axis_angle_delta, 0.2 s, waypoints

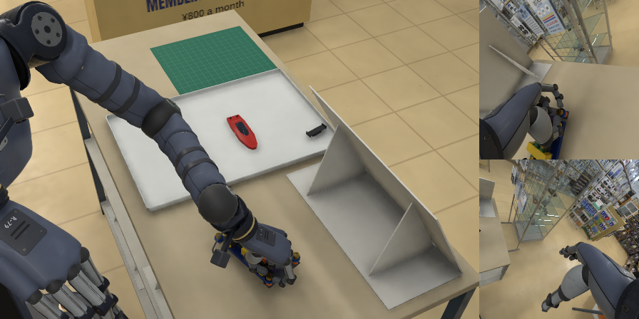R 473 -189 468, 0 0 -100, 100 0 0, 96, tips 15 -12 123, 21 106 124, 4 106 125, -13 107 122, -28 104 102. L 572 194 43, 0 0 -100, -95 -31 0, 3, tips 10 -34 106, 27 -59 108, 7 -45 70, -10 -42 63, -21 -40 56. Base. Camera 789 -417 1010, -30 65 -70, 91 42 0

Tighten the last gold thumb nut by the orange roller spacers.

right position: 0.0 0.0 0.0; thumb: 0.0 0.0 0.0
left position: 0.0 0.0 0.0; gripper: 0.6; thumb: 0.9 0.2 0.0; index: -0.8 -0.2 0.0; middle: 0.0 0.0 -0.1; ring: 0.0 0.0 0.0; little: 0.0 0.0 0.0
base: 0.0 0.0 0.0
